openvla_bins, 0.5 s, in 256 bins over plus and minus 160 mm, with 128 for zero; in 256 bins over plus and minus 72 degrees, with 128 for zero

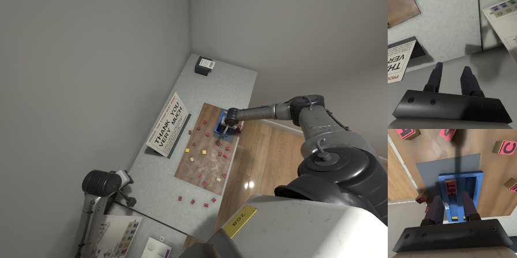R 218 -9 955, 1 35 94, -95 -29 12, 40. L -299 236 625, 0 36 93, -77 60 -23, 40. Base. Head -40 69. Camera 966, 0 -36 -93

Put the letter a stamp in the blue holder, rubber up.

89 188 110 126 100 57 108 128 128 128 128 128 128 109 128 128 128 128 128
